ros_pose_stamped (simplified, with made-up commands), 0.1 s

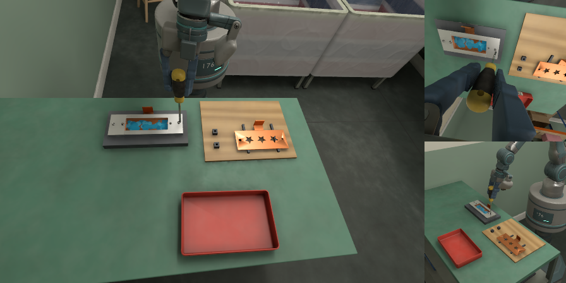R 448 -256 189, 17 -17 -97, 53 85 -6, 30. Base. Camera 818 -426 604, -41 33 -85, 47 88 11
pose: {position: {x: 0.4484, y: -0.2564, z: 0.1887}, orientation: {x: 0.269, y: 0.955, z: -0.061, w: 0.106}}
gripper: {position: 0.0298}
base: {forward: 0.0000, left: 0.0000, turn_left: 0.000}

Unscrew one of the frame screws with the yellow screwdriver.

pose: {position: {x: 0.4543, y: -0.2613, z: 0.1894}, orientation: {x: 0.450, y: 0.884, z: -0.081, w: 0.096}}
gripper: {position: 0.0002}
base: {forward: 0.0000, left: 0.0001, turn_left: 0.000}
